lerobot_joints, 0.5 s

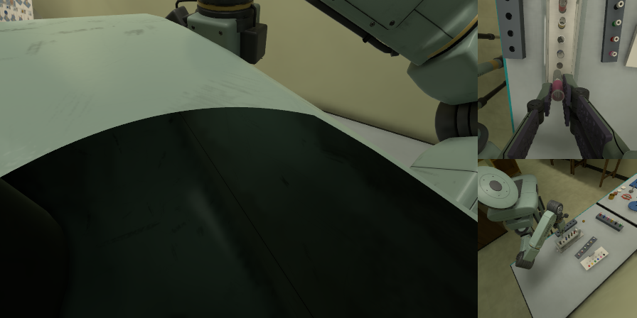R joints -10 113 -51 109 -52 114 13, 327 327 254, 0 1 -100, 84 54 0, 14. Torso joints 611. Base. Head 60 49. Camera 195 67 478, 33 57 -76, 87 -50 0
{"j1.pos": -10.1, "j2.pos": 113.3, "j3.pos": -51.4, "j4.pos": 109.1, "j5.pos": -52.1, "j6.pos": 113.9, "j7.pos": 13.1, "grip.pos": 12, "t1.pos": 611.2, "forward.pos": 0.0, "left.pos": 0.0, "turn_left.pos": 0.0, "pan.pos": 60.0, "tilt.pos": 49.1}

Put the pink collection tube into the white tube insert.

{"j1.pos": -6.5, "j2.pos": 110.6, "j3.pos": -57.7, "j4.pos": 117.3, "j5.pos": -55.9, "j6.pos": 106.4, "j7.pos": 14.0, "grip.pos": 10, "t1.pos": 611.2, "forward.pos": -0.1, "left.pos": 0.1, "turn_left.pos": 0.0, "pan.pos": 59.9, "tilt.pos": 49.0}
